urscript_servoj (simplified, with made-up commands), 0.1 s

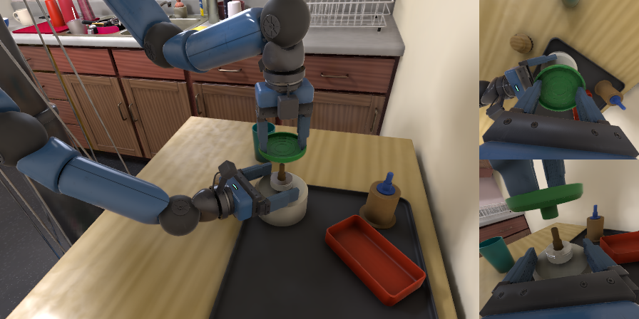R joints -15 24 46 104 -43 66, 646 91 91, 55 83 -10, 84 -55 0, 90. L joints -12 43 68 0 -110 -45, 650 97 188, 1 0 -100, 84 55 1, 66. Torso joints 845. Base. Camera 820 -355 512, -41 69 -60, 88 47 -6
right: servoj([-0.2664, 0.4105, 0.8026, 1.8203, -0.7466, 1.1502])
right: rq_move(11)
left: servoj([-0.2037, 0.7463, 1.1787, 0.0010, -1.9191, -0.7844])
left: rq_move(76)
set_torso([0.845])
set_base([0.000, 0.000, 0.0000])

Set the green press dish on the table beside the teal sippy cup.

right: servoj([-0.2687, 0.4192, 0.7681, 1.7958, -0.7332, 1.1528])
left: servoj([-0.1820, 0.7390, 1.1887, 0.0021, -1.9213, -0.8580])
left: rq_move(67)
set_torso([0.844])
